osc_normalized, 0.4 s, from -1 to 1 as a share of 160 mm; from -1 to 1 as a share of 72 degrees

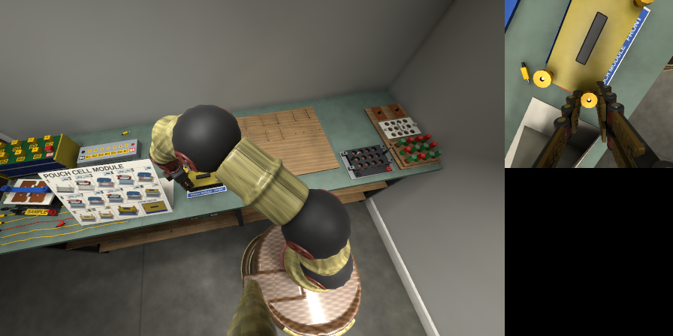R 408 462 96, 0 0 -100, -82 -58 0, 21. Camera 39 192 942, 45 -5 -89, -9 -100 0

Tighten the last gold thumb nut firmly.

[0.003, -0.001, 0.000, -0.002, 0.000, -0.003, 0.49]
